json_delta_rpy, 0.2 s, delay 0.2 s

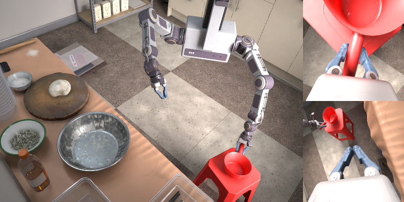R 482 -211 902, 39 48 -79, 73 -69 -6, 0. L 476 309 512, 47 -12 -87, -26 -97 0, 22. Base. Camera 1443 -185 1897, -67 -6 -74, -16 99 6

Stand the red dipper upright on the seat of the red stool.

{"left": {"grip": 0.69}}
